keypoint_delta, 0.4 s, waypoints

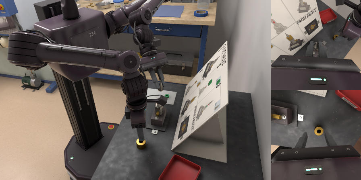R -18 600 549, 6 100 -1, -4 -1 -100, 54. L 64 497 691, 27 71 -65, -92 0 -38, 14. Base. Camera 670, -4 60 80, 100 7 0

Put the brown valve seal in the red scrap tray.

R476456577594478461581475494 L550495584490501499483501491 B500500500
